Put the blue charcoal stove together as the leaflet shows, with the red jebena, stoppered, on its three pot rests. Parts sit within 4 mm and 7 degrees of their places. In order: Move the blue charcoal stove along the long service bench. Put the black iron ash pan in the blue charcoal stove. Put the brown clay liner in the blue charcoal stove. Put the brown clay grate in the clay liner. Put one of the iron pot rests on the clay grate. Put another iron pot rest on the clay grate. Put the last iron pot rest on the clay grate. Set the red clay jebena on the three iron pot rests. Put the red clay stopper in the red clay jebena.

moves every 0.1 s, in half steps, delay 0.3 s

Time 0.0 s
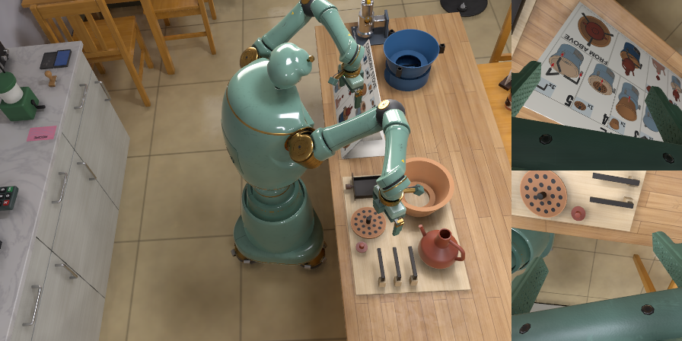C556 R561865440500600501539500408110e568823511 L543874574499600500461500592110e512816640

hold
B499501498
B498502491
R497498500 L497498500 B497505483
B495507474
B492509465
B490512456
B490515449
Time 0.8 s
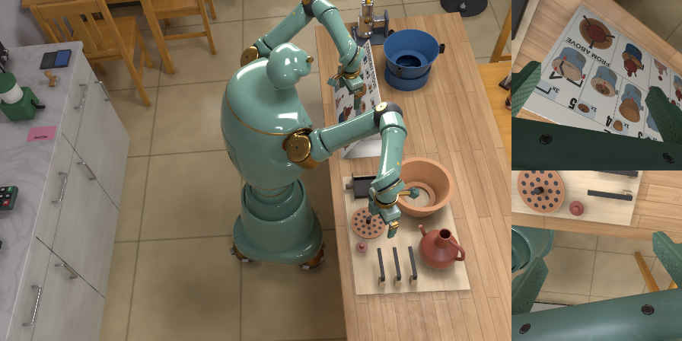C556 R555865437500600501536501407110e566823509 L542874572499600500464500593110e513816639

L498500501 B488517441
B487518436
B486519430
B485521425
B484522421
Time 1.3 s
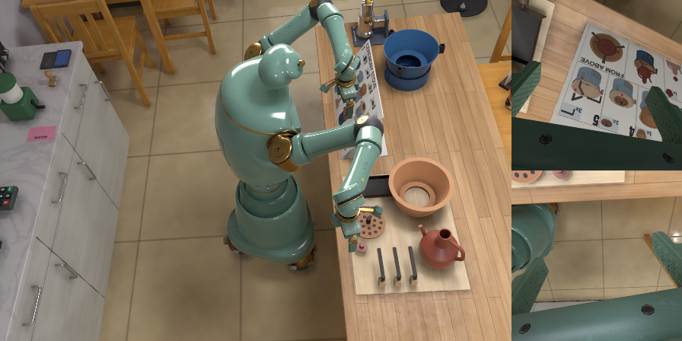C556 R525865427500600500519500402110e550823496 L537874562499600500481500598110e519816634

B483524418
B483524415
B483524414
B483524416
B483524416
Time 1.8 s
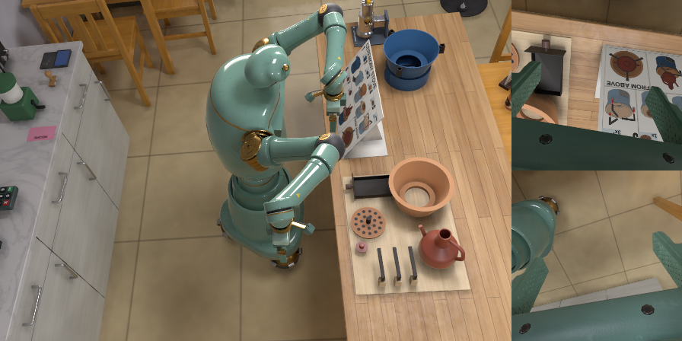C556 R475865421500600501491501400110e520823481 L524874548499600501510500600110e528816622

B483524416
B484523420
B485522423
B486520430
B486519434
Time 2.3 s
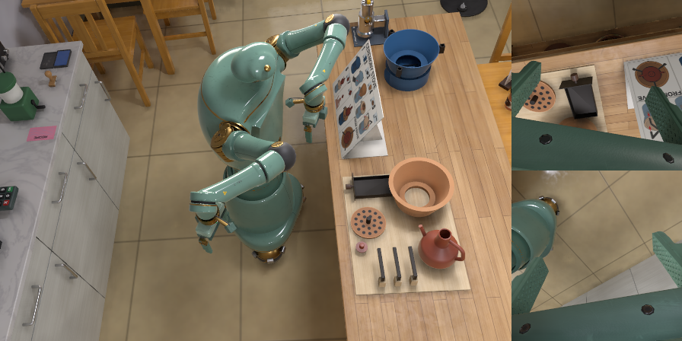C556 R421865432500600500461501408110e482823475 L507874537499600501539500592110e533816607

B488516442
B489514447
B491512455
B493510464
B494508472
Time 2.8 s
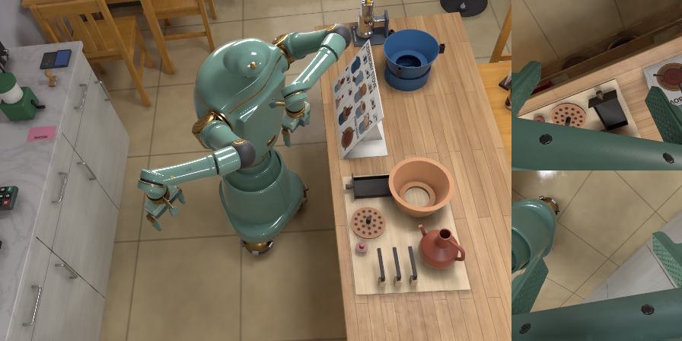C556 R383865451501600500440501420110e451823479 L491874533500600501560500580110e533816594

B496505481
B498503490
hold
hold
hold
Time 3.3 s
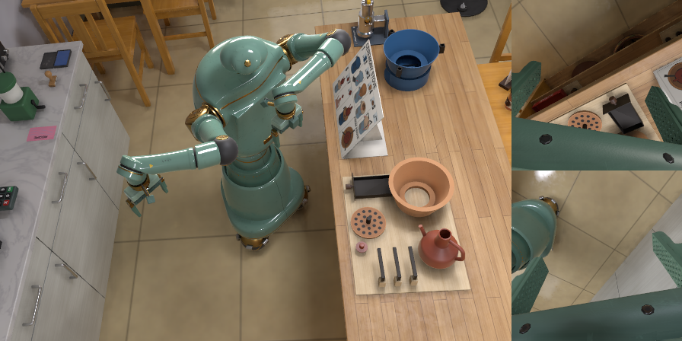C556 R368865463501600500432500427110e437823484 L484874532500600501569500573110e532816587

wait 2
L499500498
L499500493496502501500
L499500488492504503500
L498500481488506504500e505502503
L498502471484508505500e504502502
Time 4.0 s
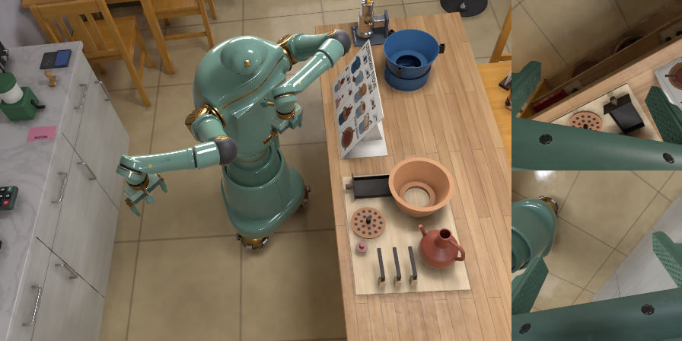C556 R368865463500600500431500427110e436823484 L484874532500600501569500573110e532816587

L497500464481510505500e507504502
L497498457477512506500e511510501
L496496450469514506500e512510503
L494492441465518507500e515512503
L494486437461522505500e518516504
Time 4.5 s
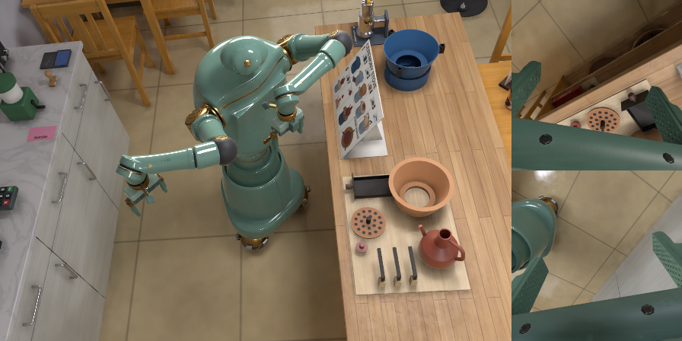C556 R368865463500600500431500427110e436823484 L484875526496599490573510568110e534818587

L493478432455526505500e517514505
L492470428450530504500e519514508
L490460426444534500500e522520506
L487450429439538497500e522522506
L484442434435540492500e521520507
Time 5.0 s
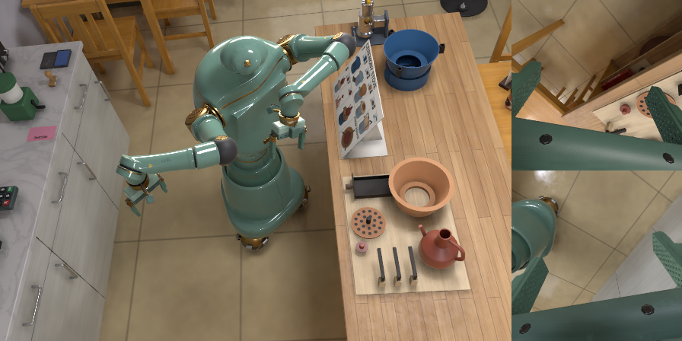C556 R368865463500600500431501427110e436823484 L482872510486591461582533547110e537821587

L482432441430542489500e523524507
L477422454426546487500e525526509
L471414469421548480500e522524508
L467412487417548476500e523526510
L461412508414552471500e523526510
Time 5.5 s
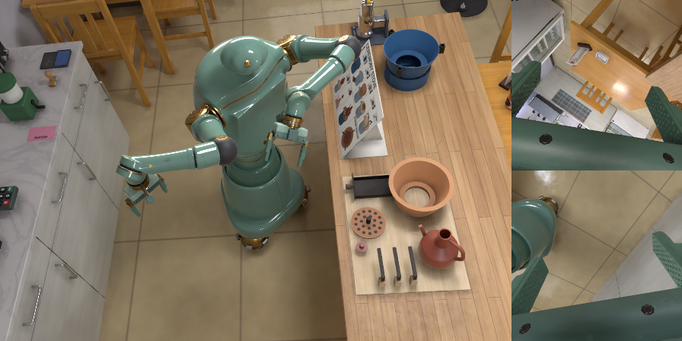C556 R368865463500600500431501427110e436823484 L479859492469561427591541496110e542826589

L456416532411552468500e526534510
L453424554411552468500
L451438574410554466500
L449452593412554465500
L446470613412554462500e519528508
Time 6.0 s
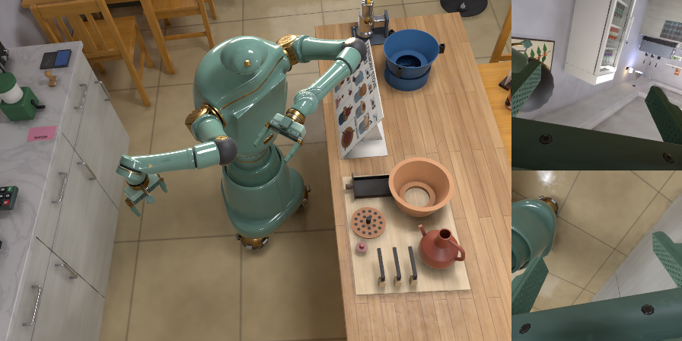C556 R368865463501600500431501427110e436823484 L470837490441512420580494440110e548832591

L452488624416554461500e517524509
Re499500498 L460508628420554459500e512518509
Re500500500 L469530629424556458500e511514507
Re501498502 L481548622430554456500e508512507
Re501498502 L494564616435554452500e508510507
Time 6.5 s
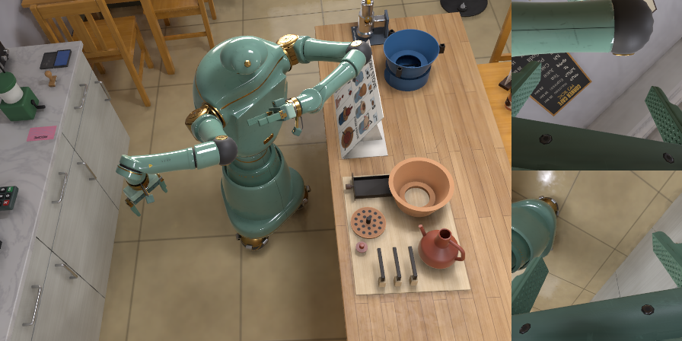C556 R368865463501600500431501427110e436823484 L457826514410488459535424445110e552838594

L512576603441550450500e506508508
L527586586445548449500e505508506
L540592570450546445500e505506506
L553590555455542446500e503500508
L563586542460536445500e503502508
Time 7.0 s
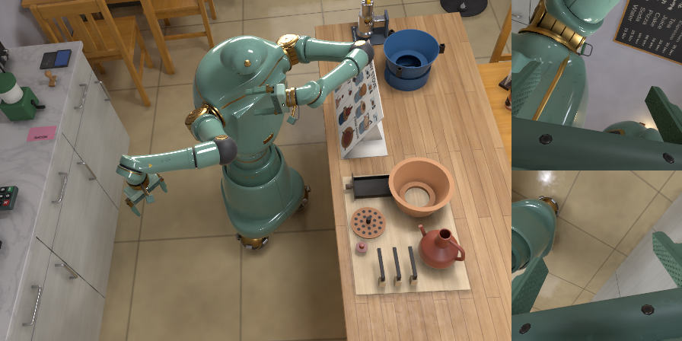C556 R368865463500600500431501427110e436823484 L454839545401516505484401498110e555841597

L572578527465532446500e504506505
L579570517470528445500e505506506
L580558508475522448500e501500504
L579548504478516449500e502500506
L577538498481512454500e502500506
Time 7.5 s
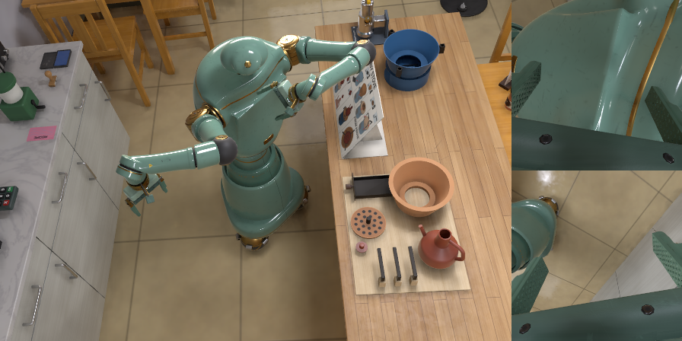C556 R368865463500600500431501427110e436823484 L468862558426564520450427546110e557843599

L576528496484508457500e502500506
L570520496486506460500e501504502
L565514495489502463500e502504503
L559506494490500467500e500498503
L550502496492498471500e502502503
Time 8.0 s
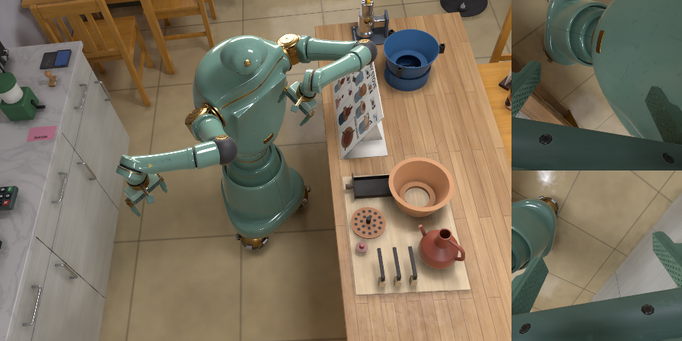C556 R368865463500600500431501427110e436823484 L488874558461591513434463565110e558844602

L544500498493496475500e504504505
L539500498493496478500e501498504
L532500498494496482500e501498504
L524498499496496485500e500500500
L518496501497496490500e500502500
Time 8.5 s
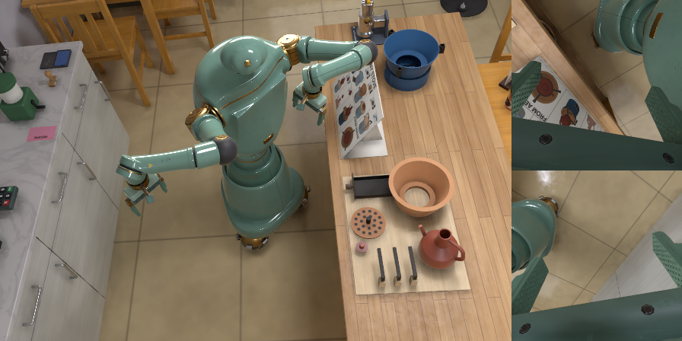C556 R368865463500600500431500427110e436823484 L503876557487599505427487567110e559846603

L513496500497496492500
L510498500498498494500
hold
hold
hold
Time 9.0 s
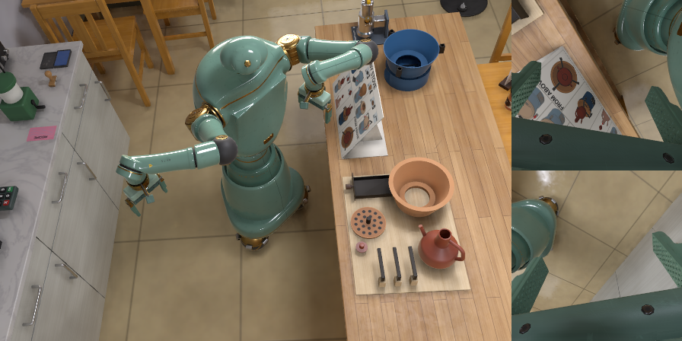C556 R368865463500600500431500427110e436823484 L509876556498600500424499565110e559846604

L512498516500500500460e508506517
L530498532500500500460e518510542
L553500552500500500460
L570500570500500500480
L583500583
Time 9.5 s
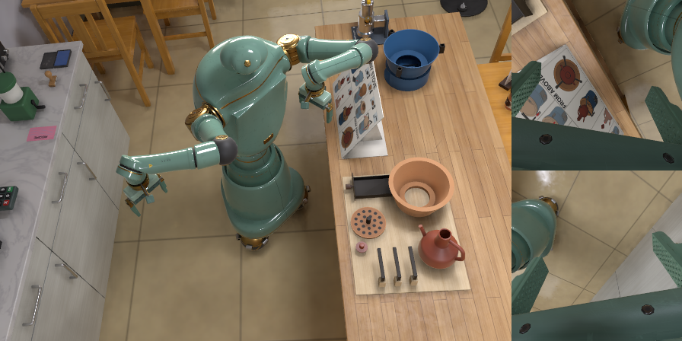C556 R368865463500600500431501427110e436823484 L511876557500600500424500565099e560846605

L587498589
L590498589
L590498589
L591498591
L593498593
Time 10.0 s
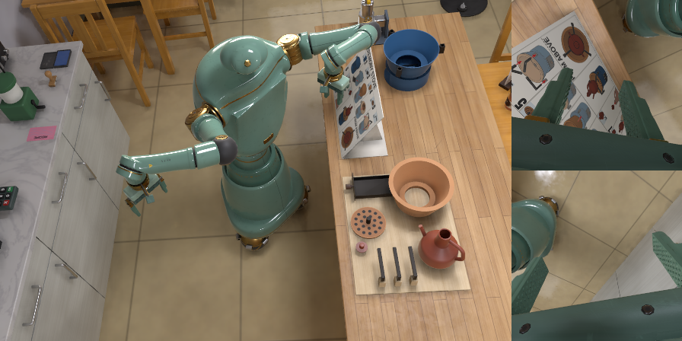C556 R368865463501600500431501427110e436823484 L530876575500600499424500565050e565847634

L592498588
L592500588
L593500590
L593500590
L595498588500500500500
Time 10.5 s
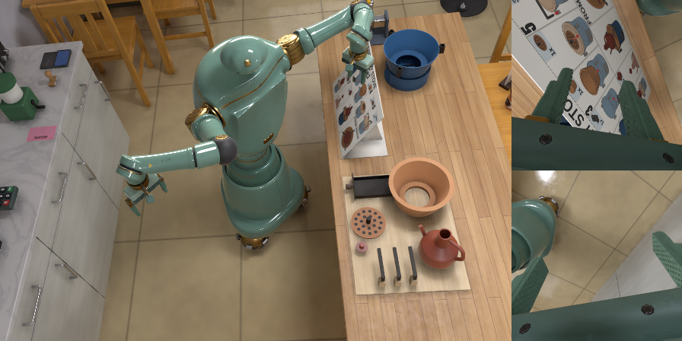C556 R368865463501600500431501427110e436823484 L554876598500600499424500565050e558850665

L595500588
L595500588
L593500587
L593500587
L595500588
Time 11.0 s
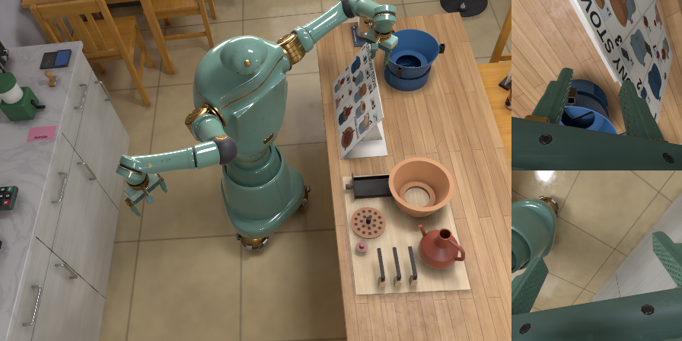C556 R368865463501600500431501427110e436823484 L579876622499600499424500565050e550855679

L589500585
L582498578
L562498560e508476484
L545498544e503476488
L523496523
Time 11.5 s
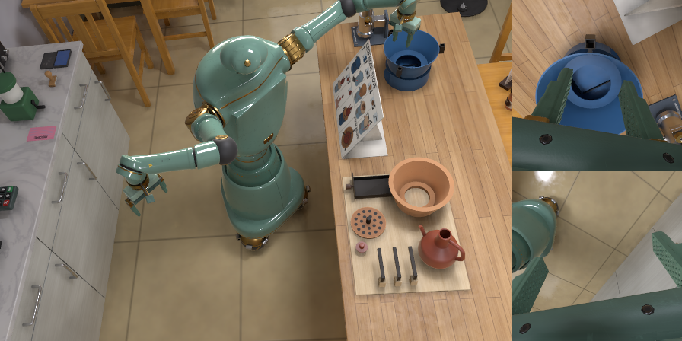C556 R368865463500600500431501427110e436823484 L603876644499600499424500564050e549855680

hold
L501496502
hold
hold
R498494501e499498498 L500492500e500492500
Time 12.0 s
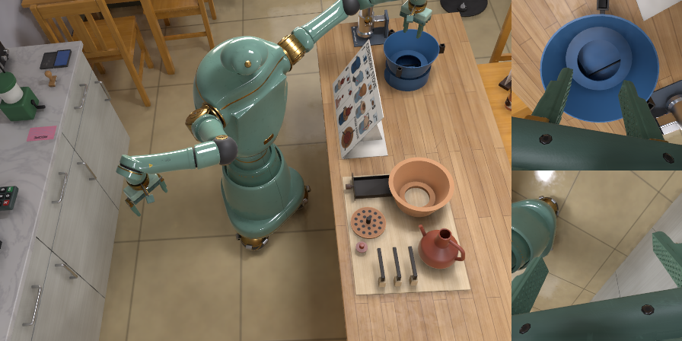C556 R368865463500600500431500427110e436823484 L613876654500600499423500564050e550851678

R498482501e498492497 L498480501e500480500
R497470502e496480501 L497466502e497466500
R497460502499500498500e494470505 L497458502e496454501
R498448501e493462508 L500448503e496444498
R498444501e493456511 L498442501e495440497
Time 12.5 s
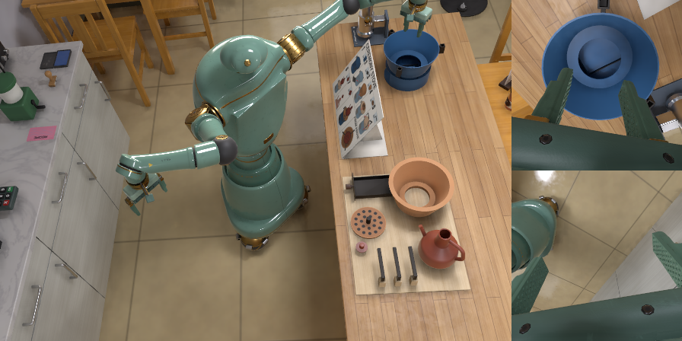C556 R368863463500600500431500427110e436822484 L613874654500600500423500564050e550849678

R498450501e495460509 L498448501e496446498
R500456500e496464508 L498456501e494450499
R500460500e497468505 L500462500e497456500
R500460500e497464505 L500458500e497454500
R498454501e496460508 L500454500e496448498
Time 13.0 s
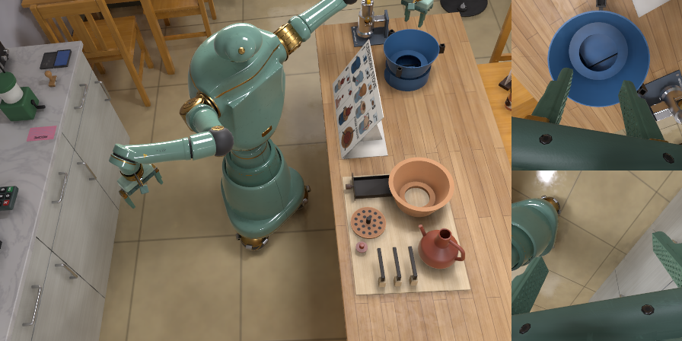C556 R367850463501600500431500427110e434812486 L612860654500600500423501564050e549835677

R498458501e498462507 L498456501e496450498
R500458500e497462505 L500458500e496452498
R502456499e497462505 L500456500e496450498
R500456500e497462505 L501456502e496452498
R500458500e497462505 L500456500e496452498
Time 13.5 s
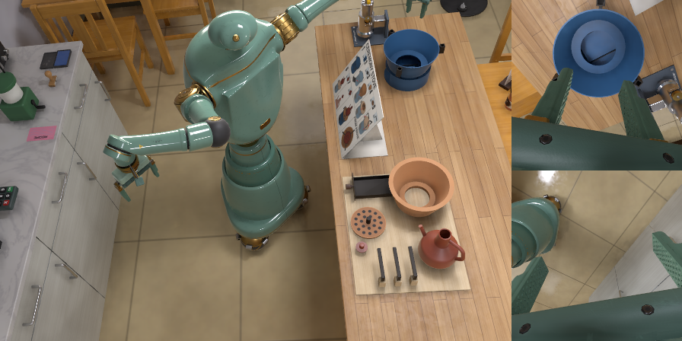C556 R367839463501600500431500427110e433802488 L612849654500600500423500564050e548822676

R500458500e497462505 L500456500e498452497
R500456500e498462504 L500456500e498452497
R500458500e498464504 L500460500e497454500
R500466500e500470500 L500468500e497458500
R502476499e502480499 L500476500e498466501
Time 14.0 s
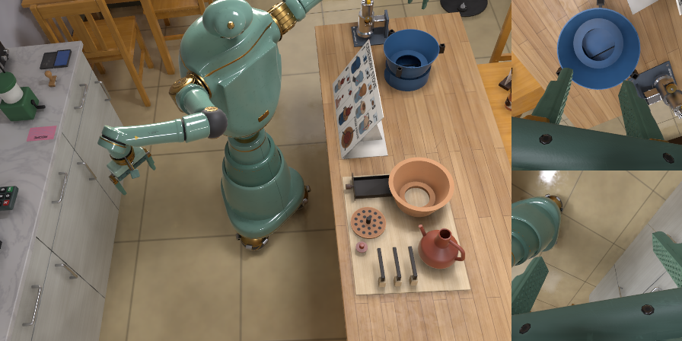C556 R368828463501600500431501427110e432792489 L612838654500600500423500564050e547809676

R500490497501500502500e502492499 L500488500
Re500498500
R500498500
hold
hold
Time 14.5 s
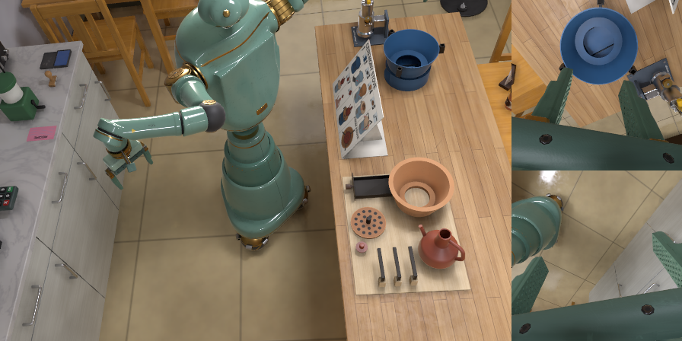C556 R368820463500600500431500427110e432786489 L613831654500600500424501564050e547799676

hold
B502501498
B507502496
B512504493
B517506491
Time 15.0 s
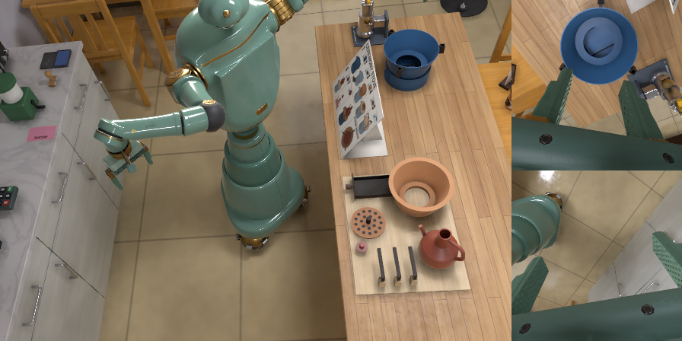C556 R368820463500600500431500427110e432786489 L613831654500600500423501564050e547800675

B522507488
B526508486
B528508484
B529509484
B529509484
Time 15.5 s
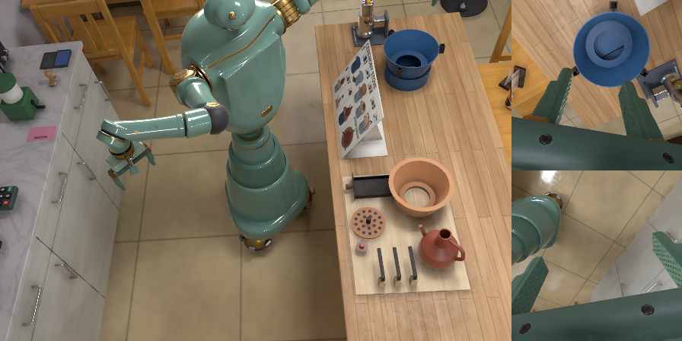C556 R371820462500600500429500429110e436786486 L621831646501600499425501566050e556800669

B527508485
B525507486
B522507488
B517506490
B511504493
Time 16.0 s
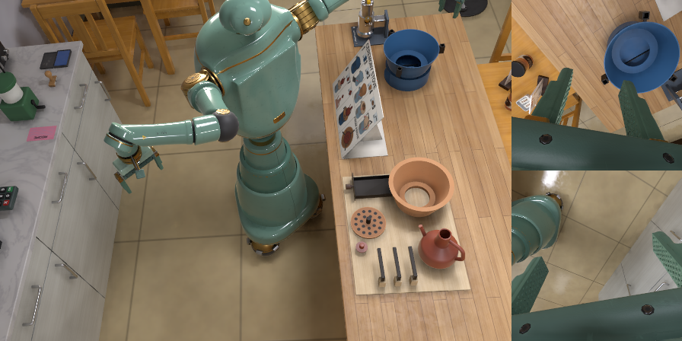C556 R377820458500600500426500433110e443786479 L637831628500600500429500571050e573800655

L497498502500500500500 B506502497
hold
L497498502
hold
hold
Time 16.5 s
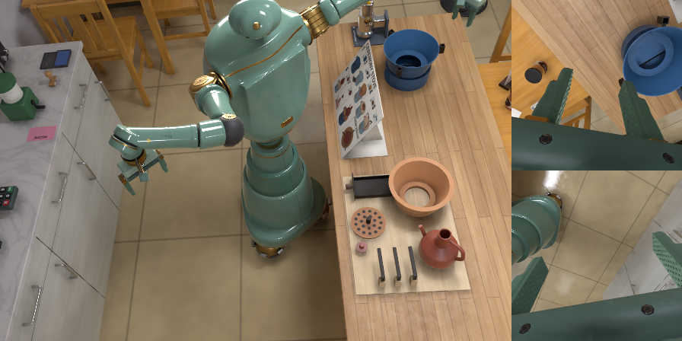C556 R380820456500600500424500436110e447786475 L645831618500600500431500573050e582799647

hold
hold
L489512511
L480526526
L466544544
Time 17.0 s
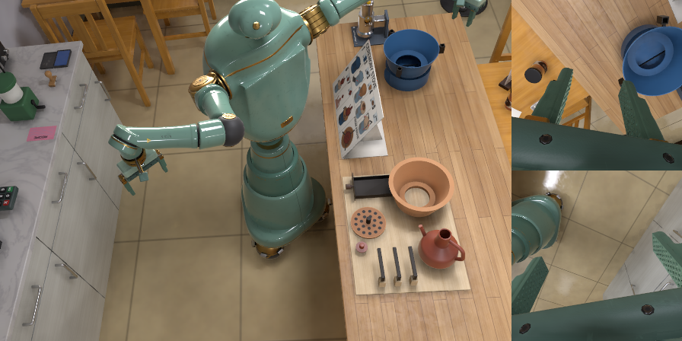C556 R380820456500600500424500436110e447786475 L645831618500600500431500573050e582800647

L456558557
L445572566
L441576571e455598573
L440578575e445586569
L439578578e433564567
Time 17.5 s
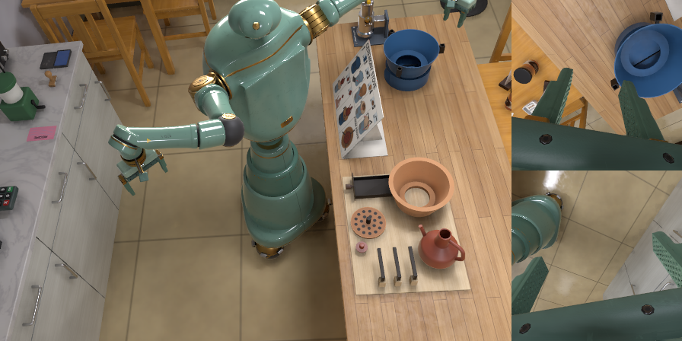C556 R380820456500600500424500436110e447786475 L639840626501600500431501573050e578810659

L439578581e423544568
L441572577e421526562
L443570573501498502500e419518556
L449564565e426510545
L463548550e443502532
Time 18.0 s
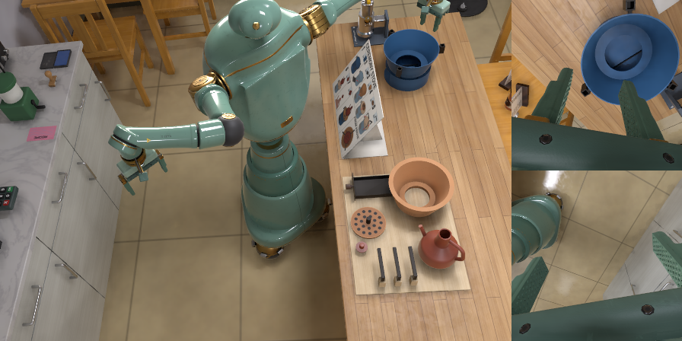C556 R380820456500600500424500436110e447786475 L623860646501600500432501573050e562830677

L473534534e460498521
L485518517e479496512
hold
hold
L500498500
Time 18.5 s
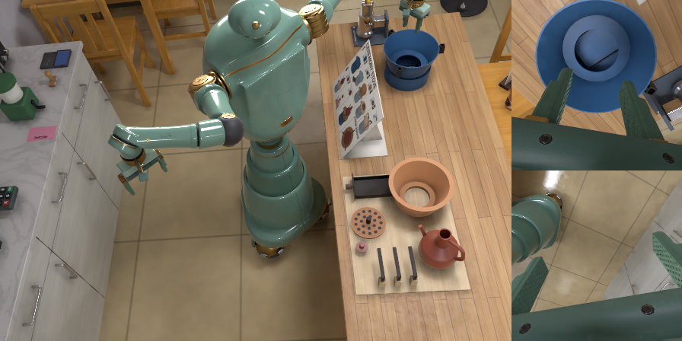C556 R379820456500600500424500436110e447786475 L612875661500600500431500572050e545833688

hold
hold
L502518503
L508540507e500500500
L511566511500496500500e498496501
L514588515500492500500e506510495
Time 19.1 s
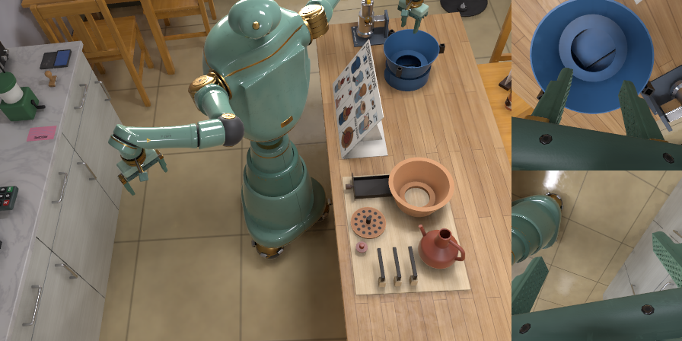C556 R380820456500600500424500436110e447786475 L611876661500600500431500572050e544832689

L516606518500490500500e507532489
L518614516499492498500e510544484
L518622516499492498500e515542480
L517622515499490498500e519546475
L514616512499490498500e518552471
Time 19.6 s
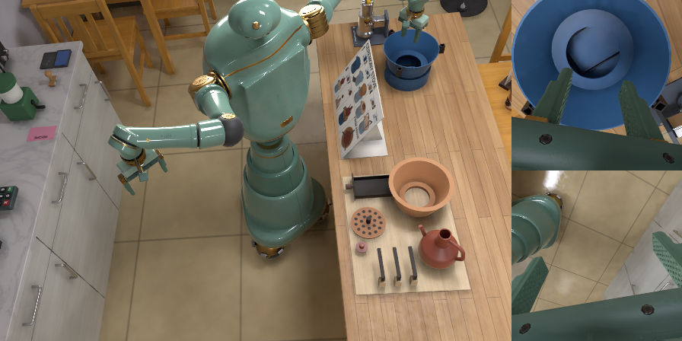C556 R380820456500600500424500436110e447786475 L614895665499600500428499569050e546835687

L512610509500492497500e518552468
L508590504e504568464
L506572501e490586457
L500550497e488574461
L499536496e492550471
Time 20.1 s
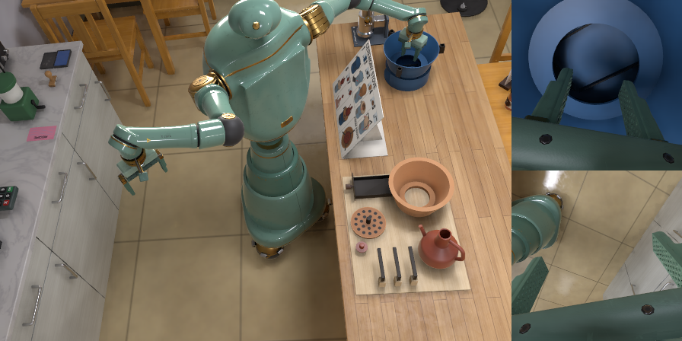C556 R380820456500600500424500436110e447786475 L618925669499600500422499563050e551847680

L500518497e498524484
L499508498500500500500
L500500500
hold
L500498500500500500540
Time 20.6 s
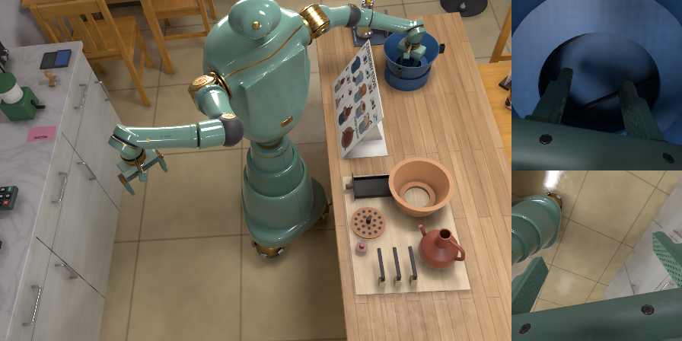C556 R380820456500600500424500436110e447786475 L619938669500600500422500562050e549862672

L500498500500500500540
L500496500500500500540
L502498499500500500521
L502496499
L502492499
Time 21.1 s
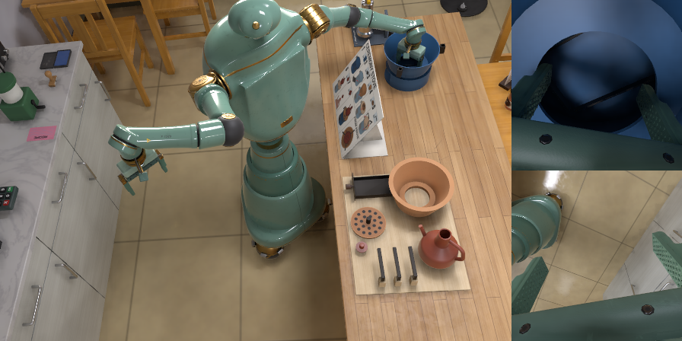C556 R379820456500600500424500436110e447786475 L619938669500600500422500562090e549862672

L502488499
L502478499e503482513
L502464496e502472519
L499446486500498500500
L496432472500494497500
L490426455502484499500
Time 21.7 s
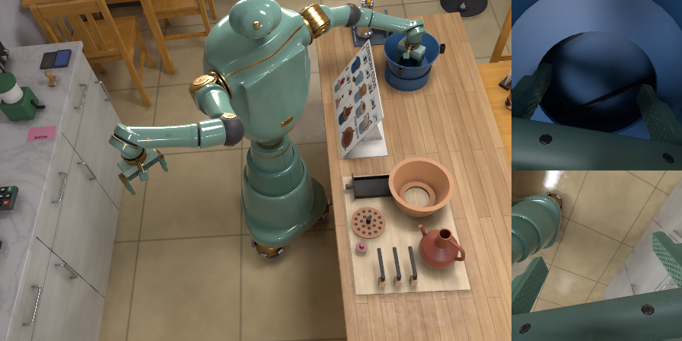C556 R380820457500600500424500436110e447786475 L619938669500600500422500562090e549861673

L487424441500474500500
L488422433499468498500e502464519
L485424433500464497500e508456519
L487424434499464498500e517452515
L488424433499464498500e523450510
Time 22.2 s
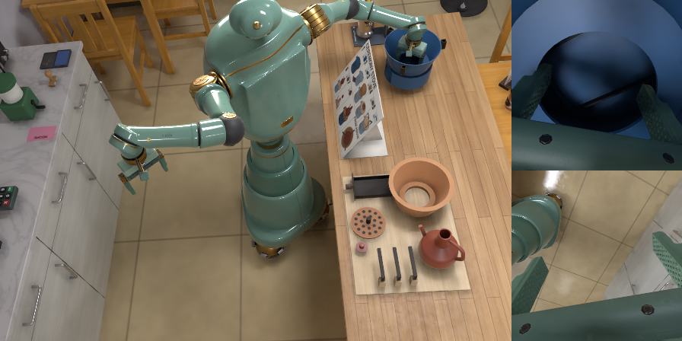C556 R380820457500600500424500436110e447786475 L617926661499600500415499553090e548855678

L494424434499466498500e531446504
L498424433500466500500e536446497
L505422432500466500500e543446490
L509422434499464498500e545448483
L514424436499466498500e547448476
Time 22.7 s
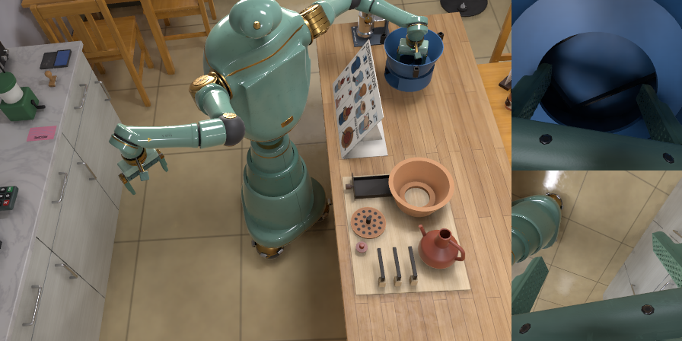C556 R380820457500600500424500436110e447786475 L614911644500600501402500520090e552844681

L520424438499466498500e547442473
L527424441500466500500e550442466
L530428441502466499500e548450460
L534440440500468497500
L532458444500470497500
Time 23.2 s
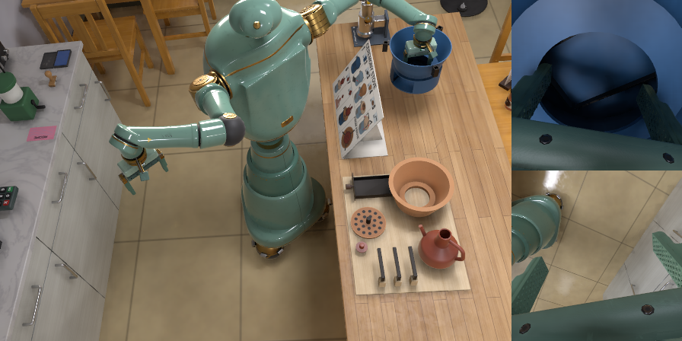C556 R380820456500600500424500436110e447786475 L617895627500600500401500485090e564831676

L529486452500472497500
L525514460500474497500
L519540470502472499500
L516556478502468499500e524498456
L509564485502466499500e519508462
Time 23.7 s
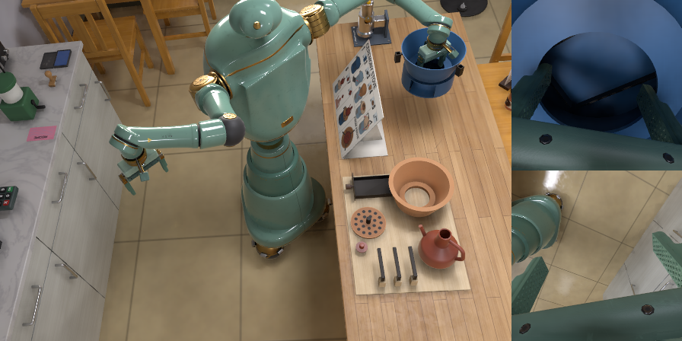C556 R380820456500600500424500436110e447786475 L626887612499600500411499454090e575820664

L507566492502464499500e516514465
L505562496500464497500
L504564499502466496500
L501564502503468498500
L501562502503472498500
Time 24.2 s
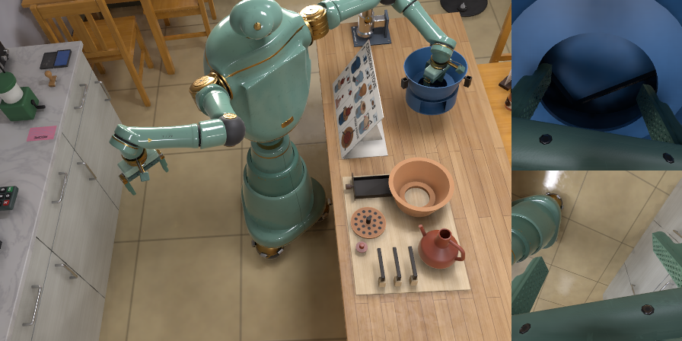C556 R380820456500600500424500436110e447786475 L630907605499600499430498428090e583820652

L501554504502480499500
L502542506502488499500
L502528509503494498500
L502516509
L502506506
